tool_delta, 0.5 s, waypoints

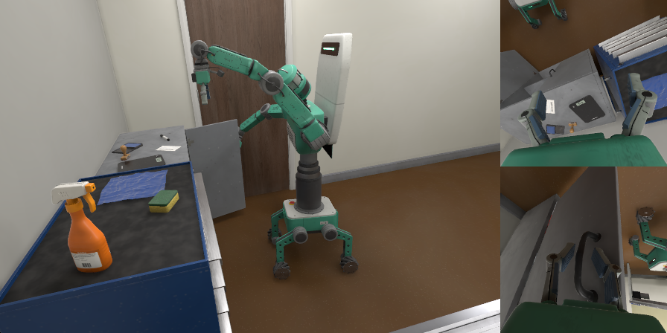R -205 883 2332, -26 81 -53, 90 0 -44, 31. L -213 236 1329, 0 100 0, 4 0 -100, 116. Base. Camera 1439, -3 39 92, 100 8 0

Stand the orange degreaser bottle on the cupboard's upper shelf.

R500500486500501500501 L496498500501496501500 B500500500
